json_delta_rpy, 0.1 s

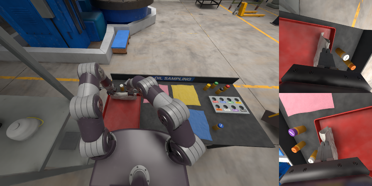R 521 99 133, 28 0 -96, -96 1 -28, 2. L 523 283 130, 27 5 -96, 96 -3 27, 2. Base. Camera 16 5 879, 57 3 -82, 5 -100 0

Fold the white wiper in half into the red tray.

{"right": {"position": {"x": -5.2, "y": 0.1, "z": -4.7}, "rotation": {"roll": 0.0, "pitch": -0.4, "yaw": -0.1}, "grip": 0.00}, "left": {"position": {"x": -5.6, "y": 0.1, "z": -4.8}, "rotation": {"roll": 0.3, "pitch": -0.7, "yaw": 0.0}, "grip": 0.01}}
